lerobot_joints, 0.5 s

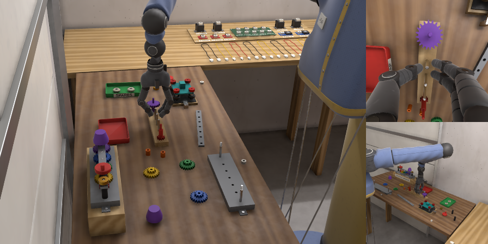R joints 103 40 -125 112 -63 0 -22, 690 -241 61, 0 -1 -100, -100 -2 1, 19, tips 0 -21 177, 15 20 178, -15 20 178. Torso joints 794. Base. Camera 884 1309 915, -17 -85 -50, -98 18 2
{"j1.pos": 103.3, "j2.pos": 39.8, "j3.pos": -124.7, "j4.pos": 111.8, "j5.pos": -62.8, "j6.pos": 0.0, "j7.pos": -22.1, "grip.pos": 12, "thumb_x.pos": 0.0, "thumb_y.pos": -21.3, "thumb_z.pos": 176.6, "index_x.pos": 15.2, "index_y.pos": 20.0, "index_z.pos": 177.7, "middle_x.pos": -15.2, "middle_y.pos": 20.0, "middle_z.pos": 177.7, "t1.pos": 794.0, "forward.pos": 0.0, "left.pos": 0.0, "turn_left.pos": 0.0}

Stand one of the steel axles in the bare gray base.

{"j1.pos": 101.5, "j2.pos": 39.6, "j3.pos": -124.6, "j4.pos": 111.0, "j5.pos": -62.1, "j6.pos": -1.5, "j7.pos": -22.6, "grip.pos": 13, "thumb_x.pos": 0.0, "thumb_y.pos": -21.6, "thumb_z.pos": 176.7, "index_x.pos": 15.2, "index_y.pos": 20.4, "index_z.pos": 177.8, "middle_x.pos": -15.2, "middle_y.pos": 20.4, "middle_z.pos": 177.8, "t1.pos": 794.4, "forward.pos": 0.0, "left.pos": 0.0, "turn_left.pos": 0.0}
